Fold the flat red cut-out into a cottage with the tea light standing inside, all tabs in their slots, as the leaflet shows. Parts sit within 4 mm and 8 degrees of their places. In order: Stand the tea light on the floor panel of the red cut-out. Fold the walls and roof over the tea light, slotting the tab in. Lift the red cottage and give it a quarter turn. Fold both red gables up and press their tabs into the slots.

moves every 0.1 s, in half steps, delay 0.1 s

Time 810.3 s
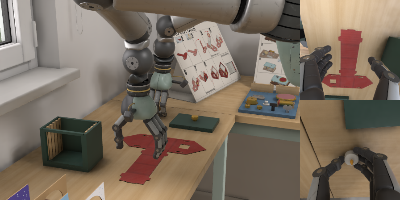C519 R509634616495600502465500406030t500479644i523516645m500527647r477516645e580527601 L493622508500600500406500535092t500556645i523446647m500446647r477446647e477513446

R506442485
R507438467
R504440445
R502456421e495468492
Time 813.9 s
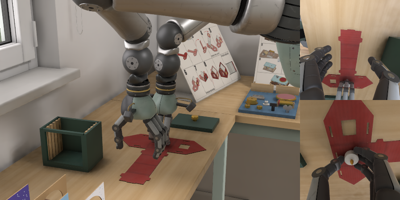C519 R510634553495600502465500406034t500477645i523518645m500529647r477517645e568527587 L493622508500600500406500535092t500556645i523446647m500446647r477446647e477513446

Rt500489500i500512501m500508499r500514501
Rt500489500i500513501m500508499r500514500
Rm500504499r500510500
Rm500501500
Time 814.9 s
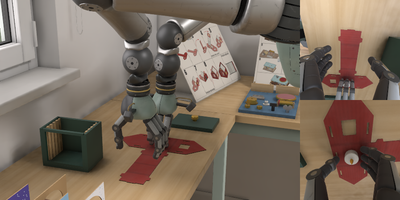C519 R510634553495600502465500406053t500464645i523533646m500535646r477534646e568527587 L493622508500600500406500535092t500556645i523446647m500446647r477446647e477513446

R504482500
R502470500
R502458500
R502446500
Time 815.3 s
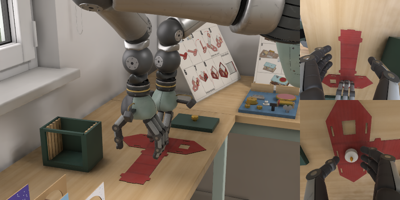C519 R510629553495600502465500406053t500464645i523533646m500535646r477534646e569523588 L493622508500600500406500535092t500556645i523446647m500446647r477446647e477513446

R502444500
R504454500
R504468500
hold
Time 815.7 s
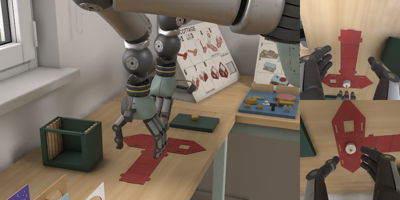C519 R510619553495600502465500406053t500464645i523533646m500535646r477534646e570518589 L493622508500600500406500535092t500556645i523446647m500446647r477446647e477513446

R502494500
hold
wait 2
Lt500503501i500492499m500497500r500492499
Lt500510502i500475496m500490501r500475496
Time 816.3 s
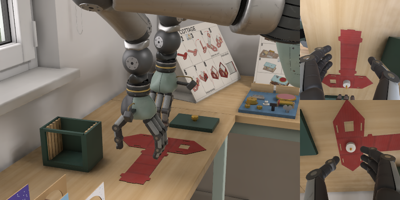C519 R510617553495600502465500406053t500464645i523533646m500535646r477534646e570517589 L493622508500600500406500535092t500556645i523446647m500446647r477446647e477513446

Lt500514501i500464490m500484500r500464490
Lt500513500i500465486m500484499r500465486
Lt500511499i500477488r500477488
hold
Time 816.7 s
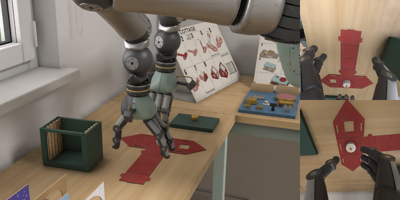C519 R510617553495600502465500406053t500464645i523533646m500535646r477534646e570517589 L493622508500600500406500535124t500570646i523407637m500428647r477407637e477513446

Li500493494r500493494
hold
Rt500498500i500503500m500502500r500502500 Lt500499499m500502500
R508498499502496504500t500494500i500506500m500505500r500506500e502494504 Lt500495500m500506500
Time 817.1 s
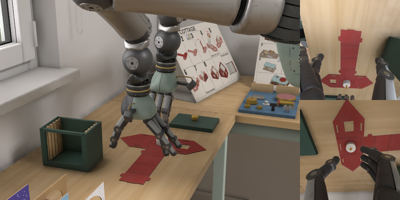C519 R510617553495600502465500406053t500464645i523534646m500535646r477534646e570517589 L493622508500600500406500535126t500575645i523398630m500426646r477398630e477513446

R514496499505492508500t500491500i500509500m500508500r500509500e507490509 L504500500t500492500m500509500
R516494498507486513500t500491500i500508500m500508500r500508500e511486513 L504504500t500490500m500510500
R520494498510480519500 L502506500t500490500m500510500
R524496499512478523500 L502504500t500491500m500510500
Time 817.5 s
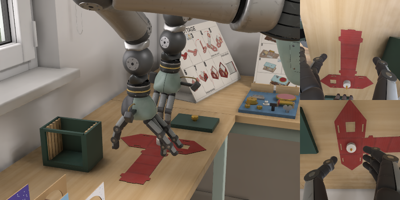C519 R512617553487599505473502404068t500456645i523542646m500542646r477542646e573514592 L493623508500600500406500535110t500565645i523397629m500437647r477397629e477514447

R528498497514478523500 L502504500t500493500m500511500
R530500497514476523500 L502506500t500494499m500511500
R532500497512476523500 L502506498t500494499m500511499
R534504498512476523500 L502506498t500493500m500511495
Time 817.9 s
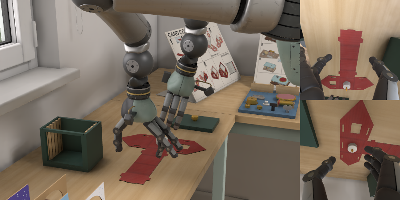C519 R517617552469594512490509401072t500454645i523543646m500544646r477544646e577513597 L493625508500600500406500535089t500557645i523397629m500450647r477397629e477514447

R532508497514476523500 L504506500t500492500m500505499
R530514497514476523500 L504506500t500491500m500505496
R530518497514476523500 L502506500t500491497m500503496
R528518499512476523500 L502506500t500491493
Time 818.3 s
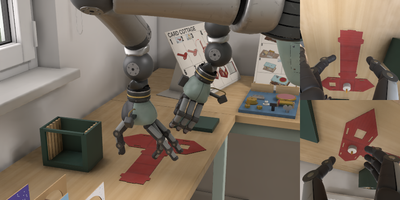C519 R523619552451586514506520402072t500454645i523543646m500544646r477544646e580516600 L493626507500600500406500535071t500549645i523397629m500460643r477397629e477516447

R526516499512476523500 L502506500498500502500t500499500i500501501m500505499r500501501
R522512500512476523500e540532536 L502506500t500488501i500503503m500518495r500503503
R516510500512478521500e548536539 L504506500t500497497i500500501m500500499r500500501
R514508501510484515500e539526530 L504506500t500490497i500502502m500507499r500502502
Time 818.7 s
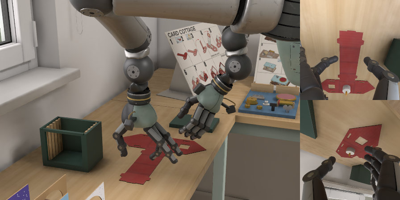C519 R527623551435575511520531407072t500454645i523543646m500544646r477544646e588523608 L493628507499600499406500535052t500540643i523398630m500471638r477398630e476516448

R512506501507490509500e524514518 L502506500t500486494i500505504m500512496r500505504
R506504499503494506500e515506508 L502506498t500503497i500499499m500492501r500499499
L502506498
L502504500i500493494r500493494e498516496
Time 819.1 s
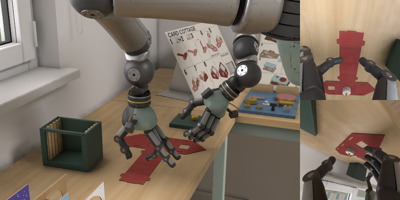C519 R528624551429570510523536410072t500454645i523543646m500544646r477544646e591525610 L493630507499600499406500535044t500533638i523402634m500471638r477402634e476517449

L502504500i500496496r500496496e500522498
L502504498e500516500
R504498500 L502502498t500502501i500499499r500499499
hold
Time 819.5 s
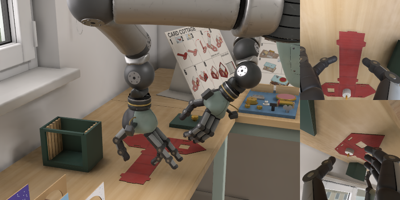C519 R528624551429570509524536410072t500454645i523543646m500544646r477544646e592525610 L493631507499600499406500535061t500539638i523398629m500461640r477398629e476520448

hold
hold
hold
Re528530515
R502500498e551560531
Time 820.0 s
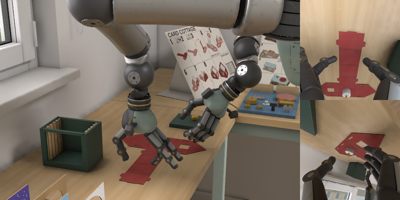C519 R528624551429570509524536410072t500454645i523543646m500544646r477544646e594528612 L493631507499600499406500535062t500541639i523397629m500461640r477397629e476521448

Re561572526
Re563572522
Re562570514 L502498500
R502498498e559568508
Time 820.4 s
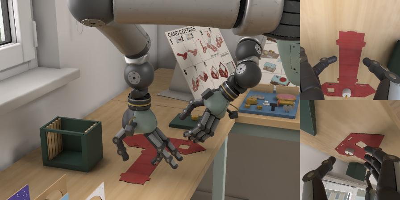C519 R528624551429570509524536410072t500454645i523543646m500544646r477544646e607544616 L493631507499600499406500535062t500541639i523397629m500461640r477397629e476521448

Re554564500
Re554564496
R502498498500500500500e553566490
Re551564487
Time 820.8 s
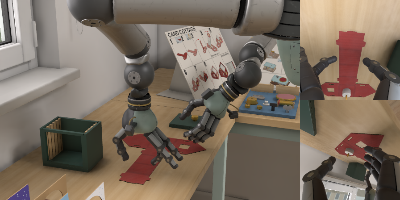C519 R528624551429570509524536410072t500454645i523543646m500544646r477544646e619559615 L493631507499600499406500535062t500541639i523397629m500461640r477397629e476521448

Re548560483
Re546556479
R502498498e546556475
Re545554471
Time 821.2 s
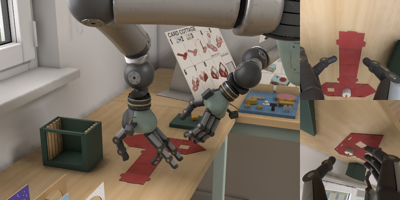C519 R528624551429570509524536410072t500454645i523543646m500544646r477544646e630572610 L493631507499600499406500535062t500541639i523397629m500461640r477397629e476521448

Re543552467
Re540552464
Re538552460
R502498498e536548456
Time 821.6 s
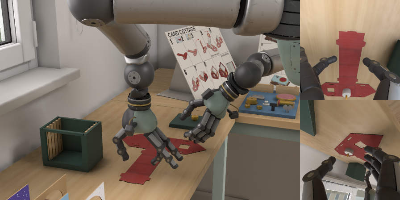C519 R528624551429570509524536410072t500454645i523543646m500544646r477544646e639583602 L493631507499600499406500535062t500541639i523397629m500461640r477397629e476521448

Re533546452
Re533546448
R502498498e532544444
Re528542441
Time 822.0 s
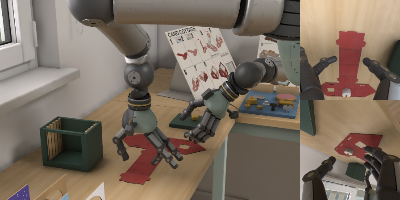C519 R528624551429570510523536410072t500454645i523543646m500544646r477544646e647594591 L493631507499600499406500535062t500541639i523397629m500461640r477397629e476521448

R502498498500500500500e526540439
Re525538433
Re521534433
Re512520457
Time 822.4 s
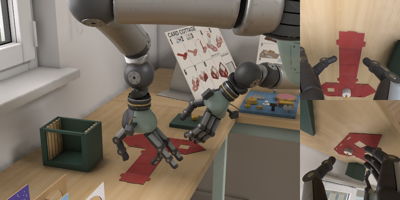C519 R528624551429570509524536410072t500454645i523543646m500544646r477544646e652602576 L493631507499600499406500535062t500541639i523397629m500461640r477397629e476521448

hold
hold
hold
hold
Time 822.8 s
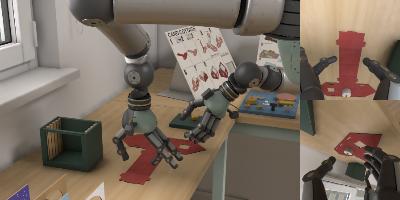C519 R528624551429570510523536410072t500454645i523543646m500544646r477544646e653603574 L493631507499600499406500535062t500541639i523397629m500461640r477397629e476521448

R501494490504496504500 L502502500
R504492483509494507500 L502508498
R506494481515490510500 L502516498
R508494481521486512500 L500520500502500500500
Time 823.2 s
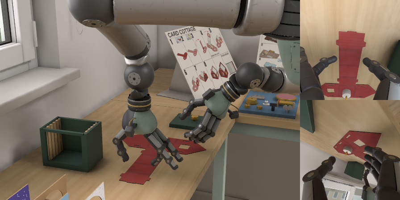C519 R528623549427567510525541412072t500454645i523543646m500544646r477544646e650598584 L493633507499600499406500535062t500541639i523397629m500461640r477397629e476522448

R508492477526484515500e471486527 L500520500
R505492471528482517500 L502518498
R503492470530482517500 L502514498
R499494472528484517500 L502510500
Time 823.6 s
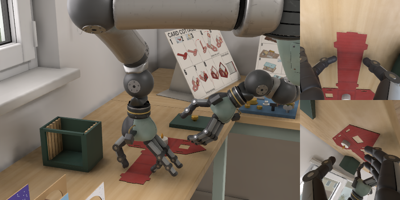C519 R529621543418556512530561426072t500454645i523543646m500544646r477544646e645597586 L493638507500600499406500535062t500541639i523397629m500461640r477397629e476524448

R493498475528484517500 L502506500
R490500477530482517500 L502508500t500499498m500502498
R486502481528480517500 L502508500t500497498m500502500
R484504484528480517500 L502508500t500495499i500503503m500507500r500503503
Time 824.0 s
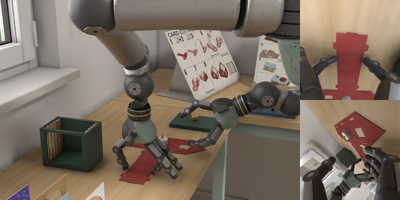C519 R527621538410542512530579446072t500454645i523543646m500544646r477544646e644598584 L493638507499600500406499535062t500540637i523397629m500461638r477397629e476525449

R486504485528482517500 L502508500t500494499i500506505m500508500r500506505
R486504485528482517500 Li500506505r500506505
R487504489528482517500 L502508498i500506505r500506505
R491502491524482516500 L502508498i500506505m500505499r500506505
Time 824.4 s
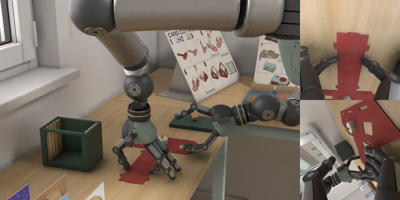C519 R523621534404528506525592469072t500454645i523543646m500544646r477544646e643598586 L493639507500600500406500535054t500536636i523403634m500465638r477403634e476525449

R493502493519486512500 L502508498500500500500t500498499i500506505r500506505
R493502495513492507500
R498500496506496503500
Lt500496499m500505499
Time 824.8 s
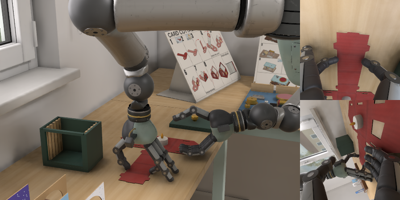C519 R521622533402520501520597483072t500454645i523543646m500544646r477544646e642597587 L493639507500600500406500535054t500537635i523408638m500465637r477408638e476525449

hold
R500498500
L502504498
L502502498
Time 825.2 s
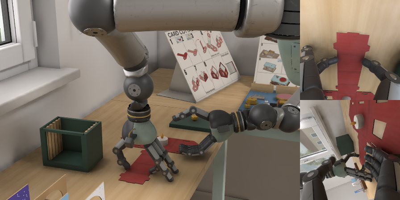C519 R521622533402520501520597483072t500454645i523543646m500544646r477544646e642597587 L493639507500600500406500535054t500537635i523408638m500465636r477408638e476525449

L502496500
L502492504500502500500
L505488512500504500500
L508486517500504500500
L509488527500506502500
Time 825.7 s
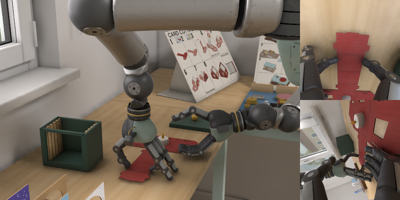C519 R521622533402520501520597483072t500454645i523543646m500544646r477544646e642597587 L493637509500600500407500537054t500537635i523409639m500465637r477409639e476524450

L508490535500510502500
L510490537500510500500
L510488533500508500500
L509484527500508500500
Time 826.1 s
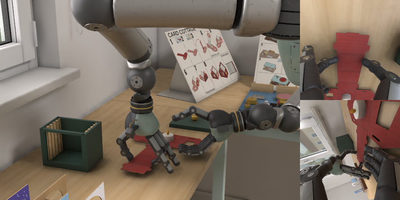C519 R521622533402520501520597483072t500454645i523543646m500544646r477544646e642597587 L495635516500600500410500543054t500536635i523409639m500465637r477409639e477524458

L506478521500506500500e502482520
L505476514
L505476506
L504480502
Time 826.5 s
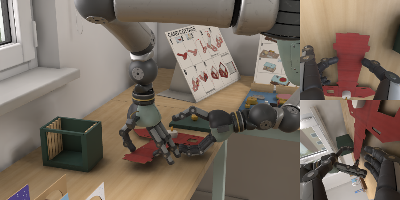C519 R521622533402520501520597483072t500454645i523543646m500544646r477544646e642597587 L496631520500600499411500546054t500536635i523409639m500465637r477409639e477520460

L502486502
Lm500506498
hold
hold
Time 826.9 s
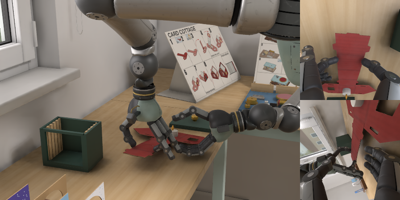C519 R521622533402520501520597483072t500454645i523543646m500544646r477544646e642597587 L496629521500600499411500546054t500537635i523409639m500465637r477409639e477519460

R496502498 Lt500494498i500499499m500509498r500499499
R488504499 Lt500486495i500498498m500521493r500498499
R476506503502498498500 Lt500478491i500499499m500532486r500499499
R464508506502498496500 Lt500476489i500504502m500536483r500503502
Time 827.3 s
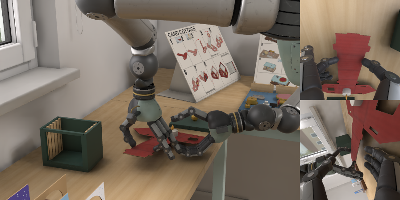C519 R519623533402520500520597483072t500454645i523543646m500544646r477544646e640597587 L496629521500600499411500546054t500537635i523408638m500465636r477408638e477519460

R457502509 Li500507504r500504503
R453500511e460492506 Lt500475489i500507504r500505503
R459496512i500502500 Li500507504m500535483r500503502
R467494512i500503501 Lt500481492m500528489r500501500
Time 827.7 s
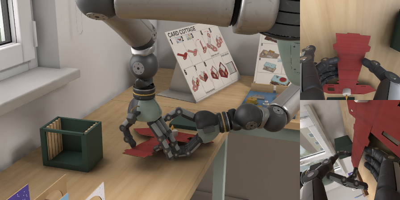C519 R509623535402522500522596484072t500454645i523543646m500544646r477544646e632596588 L496629521500600499411500546053t500537635i523415641m500466636r477413641e477519461

R481492508 Lt500493498i500499500m500510498r500498499
R492492503i500501500 Lt500500501i500496498m500500501
Ri500499500 Lt500501501m500499501
Lt500502502m500498502
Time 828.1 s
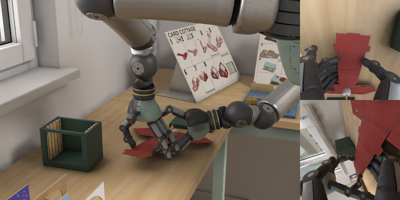C519 R505622537402522500522596484072t500454645i523545647m500544646r477544646e630595588 L496629521500600499411500546054t500537636i523415642m500466637r477411640e477519460

Lt500502503i500499499m500498503
Lt500503505m500497505
Lt500505508i500494496m500493508r500495497
L502496500t500502501i500492494m500499500r500495496
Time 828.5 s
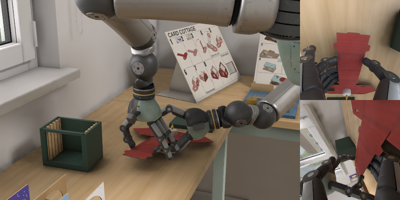C519 R505622537402522500522596484072t500454645i523544647m500544646r477544646e630595588 L496629521500600499411500546061t500540640i523413641m500462641r477411640e477519460

L502488498t500501501i500492495m500498502
L502476498i500493495m500499500r500496497
L502462500t500504503i500494495m500494504r500495496
L502452500t500507503i500495496m500492503r500489491
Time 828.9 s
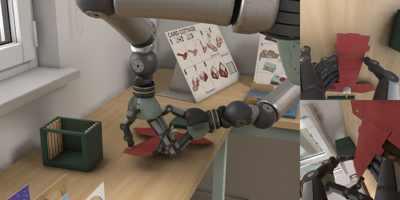C519 R505622537402522500522596484072t500454645i523544647m500544646r477544646e630595588 L496625521500600500411500546067t500544643i523404634m500459644r477409639e477517459

L502458500t500510502i500495496m500490502
L502470500t500509501m500491501
Lm500494500
L502496500t500504500i500499499r500494495
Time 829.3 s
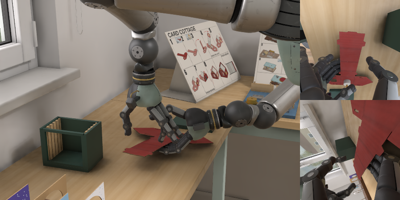C519 R505622537402522500522596484072t500454645i523544647m500544646r477544646e630595588 L496618521500600500411500546088t500553645i523398630m500447647r477403634e477513458

L502498500
hold
hold
Lt500504500i500504503m500497500r500503502
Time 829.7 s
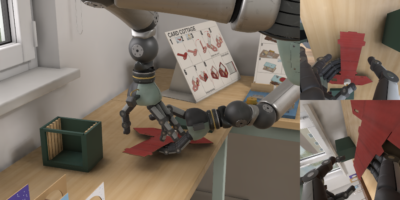C519 R505622537402522500522596484072t500454645i523544647m500544646r477544646e630595588 L496618521500600499411500546092t500555645i523398629m500446647r477398630e477513458

Lt500510501i500513510m500491501r500512509
Lt500516500i500522514m500488501r500521513
Lt500515500i500523514m500488501r500523513
Lt500509500i500517509m500490499
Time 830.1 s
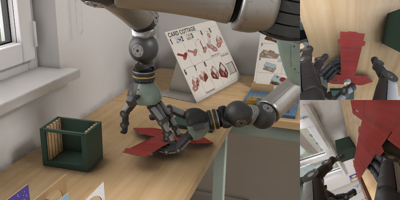C519 R505622537402522500522596484072t500454645i523544647m500544646r477544646e630595588 L496618521500600499411500546118t500569646i523417642m500433648r477417642e477513458

Lt500506499i500509504m500493499r500509504
hold
hold
L494498503t500499500i500502500m500502500r500503501
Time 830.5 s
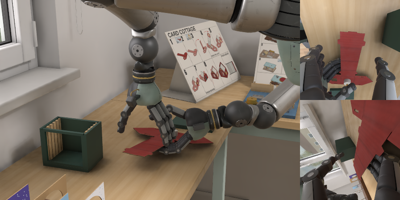C519 R505622537402522500522596484072t500454645i523544647m500544646r477544646e630595588 L496618521500600499411500546126t500575645i523426647m500426647r477426646e477513458

L487500507t500494500i500505500m500506500r500506500
L477502512t500491500i500508500m500508500r500509500
L466502518t500490500i500510500m500509500r500510500
L460502520t500490500i500510500m500510500r500510500
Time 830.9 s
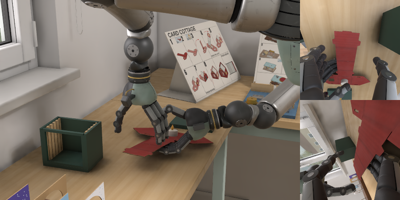C519 R505622537402522500522596484072t500454645i523544647m500544646r477544646e630595588 L491618523500600499411500546114t500566645i523435647m500435647r477435647e477514459

L458502521t500492500i500510500m500511500r500510500e501496514
L460502522t500494500i500511500m500511500r500511500
L464502522t500495500i500511500m500511500r500511500
L472504523500502500500t500494500i500511500m500511500r500511500
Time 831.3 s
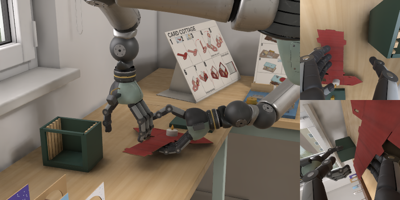C519 R505622537402522500522596484072t500454645i523544647m500544646r477544646e630595588 L482619528500600499411501546092t500558646i523448647m500448647r477448647e478514463

L481506526500506500500t500493499i500511500m500511500r500511500
L491508529500512498500t500492499i500511500m500511500r500512500
L497508530500520496500t500491500i500505500m500504500r500505500
L499508530499528494500t500490500i500505500m500505500r500505500
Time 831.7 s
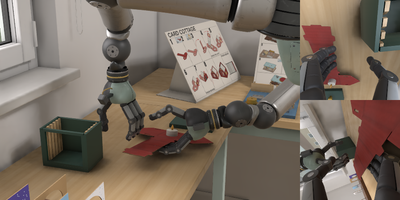C519 R505622537402522500522596484072t500454645i523544647m500544646r477544646e630595588 L479621535502600499416503554073t500550645i523460647m500460647r477460647e479515470

L501510530497534492500t500490500i500504500r500503500
L505510532497536490500t500490500r500503500
L512506533497536490500t500494499i500505499m500505499r500505499
L515504533497536492500t500500499i500501500m500501500r500501500
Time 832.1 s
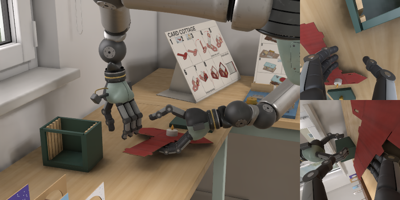C519 R505622537402522500522596484072t500454645i523544647m500544646r477544646e630595588 L479623542509599495434510574059t500540645i523464647m500464647r477464647e483516480

L517506532497536492500t500498500
L520506534499536490500m500499500
L520504534499536490500
L521502530497536492500
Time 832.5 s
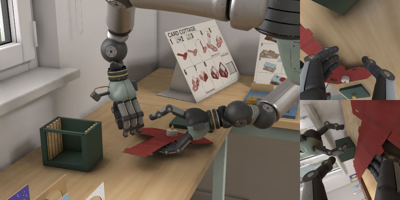C519 R505622537402522500522596484072t500454645i523544647m500544646r477544646e630595588 L483625550514598490458515589057t500539645i523464647m500464647r477464647e488518492

L523502526497536492500
L523502524497536490500
L522500522497536490500
L524500522497536492500
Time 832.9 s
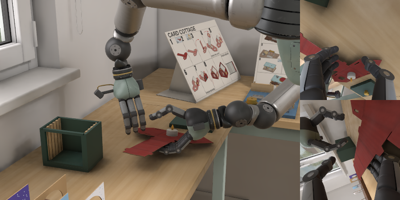C519 R505622537402522500522596484072t500454645i523544647m500544646r477544646e630595588 L488625555518597483485520597057t500538645i523464647m500464647r477464647e496519503

L522500520497532492500
L518498514499524494500
L511498509500516496500
hold
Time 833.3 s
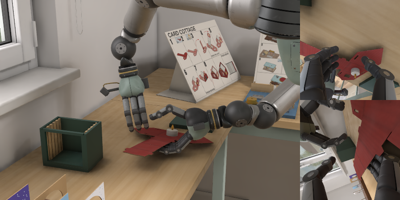C519 R505622537402522500522596484072t500454645i523544647m500544646r477544646e630595588 L492625559519596478505521598057t500538645i523464647m500464647r477464647e503520511

hold
hold
L502498498
hold
hold
